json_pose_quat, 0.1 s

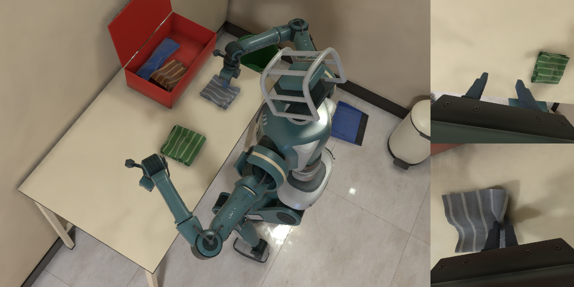R 394 -208 15, 0 12 -99, 2 -99 -12, 11. L 369 396 165, 12 -14 -98, 0 -99 14, 61. Base. Camera -70 940 1758, 18 -44 -88, -86 -50 7
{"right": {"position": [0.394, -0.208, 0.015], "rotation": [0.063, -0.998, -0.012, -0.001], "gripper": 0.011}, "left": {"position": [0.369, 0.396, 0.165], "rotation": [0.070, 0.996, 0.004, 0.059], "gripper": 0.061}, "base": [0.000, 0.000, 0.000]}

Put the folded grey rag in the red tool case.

{"right": {"position": [0.393, -0.206, 0.026], "rotation": [0.059, -0.998, -0.012, 0.001], "gripper": 0.005}}
